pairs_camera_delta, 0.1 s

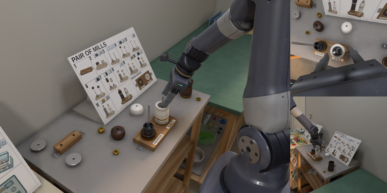R 78 6 888, -44 72 54, 7 -57 82, 66. Base. Camera 648, 1 -82 -58

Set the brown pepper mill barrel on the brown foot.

position x=+31 y=-30 z=+16 rotation rx=-0.2 ry=+4.2 rz=+3.2 grip=+1 | base forward=+0 left=+0 turn_left=+0.0
